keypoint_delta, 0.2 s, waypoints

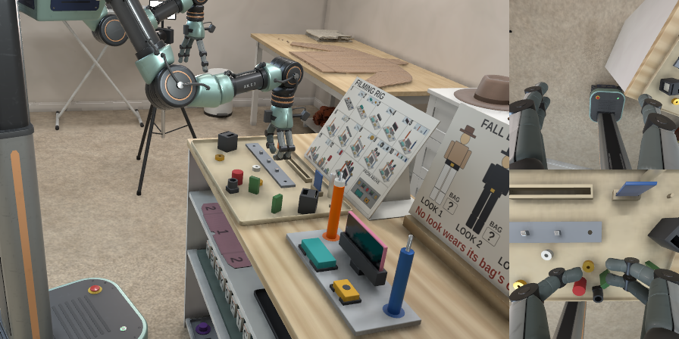R 102 548 1316, -1 100 -1, 37 0 -93, 29, tips 0 -24 129, 12 22 131, -12 23 131. L -180 426 1817, 0 100 0, 60 0 -80, 126, tips 0 75 145, 12 -74 147, -12 -74 147. Base. Camera 643, 3 41 91, 100 -8 0

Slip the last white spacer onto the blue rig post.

R476527546502500506504501497t500500500i500500500m500501500 L500500500 B500500500
